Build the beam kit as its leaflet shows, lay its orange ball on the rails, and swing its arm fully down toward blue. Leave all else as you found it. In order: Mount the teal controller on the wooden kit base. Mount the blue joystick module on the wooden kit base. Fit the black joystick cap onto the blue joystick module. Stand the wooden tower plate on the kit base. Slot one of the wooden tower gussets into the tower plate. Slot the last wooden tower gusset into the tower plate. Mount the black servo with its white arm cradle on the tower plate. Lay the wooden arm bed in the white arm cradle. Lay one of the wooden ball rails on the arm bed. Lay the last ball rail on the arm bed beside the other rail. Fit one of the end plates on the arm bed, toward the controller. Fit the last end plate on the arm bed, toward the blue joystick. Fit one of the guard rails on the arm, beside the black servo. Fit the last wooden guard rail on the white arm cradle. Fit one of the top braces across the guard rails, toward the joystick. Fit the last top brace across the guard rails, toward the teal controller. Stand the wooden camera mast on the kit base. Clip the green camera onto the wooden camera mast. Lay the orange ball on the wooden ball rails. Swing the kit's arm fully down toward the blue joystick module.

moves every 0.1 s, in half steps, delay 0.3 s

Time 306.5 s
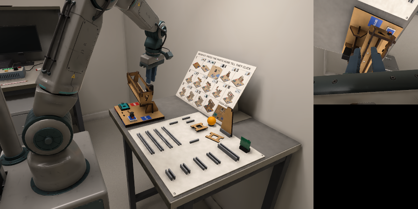C525 R495580473489598515445507417020e465489391

R602560461498444489500
R602558461496442489500
R600556458496444489500e566552491
R596556459496446489500e562552488
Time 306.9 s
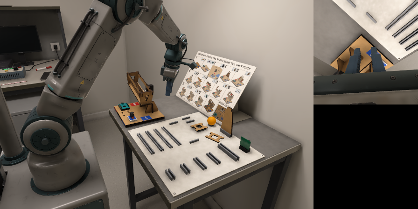C525 R516592465490599510482508402020e479498391

R585556465496452489500
R571554472496456491500
R552554481496464491500
R534554488496470493500
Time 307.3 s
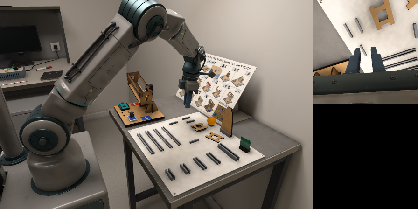C525 R535603457495600504520505402020e492508389

R516548494498476493500
R507538498499484496500
R502524499499492498500
R500512500
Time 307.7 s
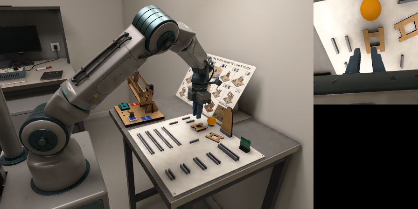C525 R543614454499600501541501409020e497515390

hold
hold
hold
R500506500
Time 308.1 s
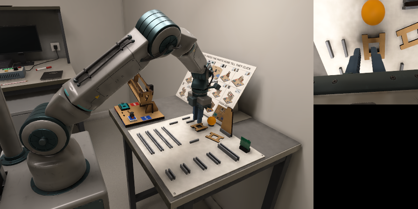C525 R543617454500600500545500411020e498516391

R500514498
R500522498
R500522500
R498518500
R500512500
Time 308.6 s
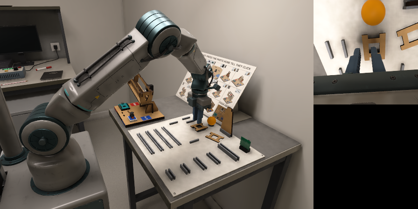C525 R543619453500600500545500411020e499517391

R500506498500500498500
hold
hold
hold
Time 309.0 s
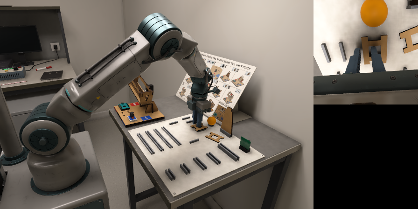C525 R543622454500600500545500411020e500518392

hold
R500500500500500500480
hold
hold
hold
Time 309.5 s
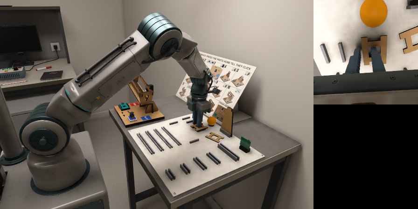C525 R543622453501600500545500411020e499518392

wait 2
R500492500
R500476500502500500500
R495456503e492482484
R489436504503500503500
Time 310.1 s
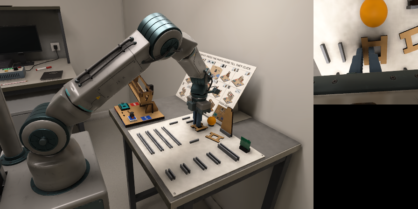C525 R543622453501600500545500411011e499518392

R477420509505502503500
R462408514507502504500
R440412521507502504500
R424422527507502504500
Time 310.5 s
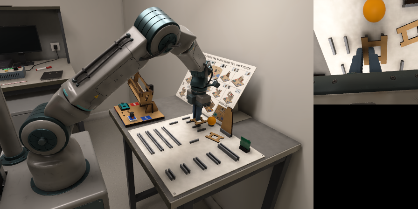C525 R541610454500600503544503410011e496512388

R412436532507502504500
R405444535507500506500
R401450536507500506500
R401454536507502506500e451466497
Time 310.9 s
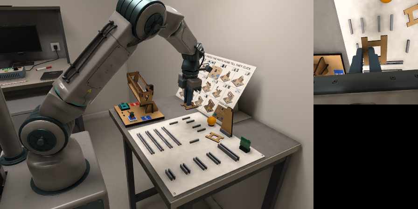C525 R527594459498600508543508410011e486501386

R401454536507502504500e451468497
R403454535507502504500e451470497
R406454533505502503500
R412460532505502503500
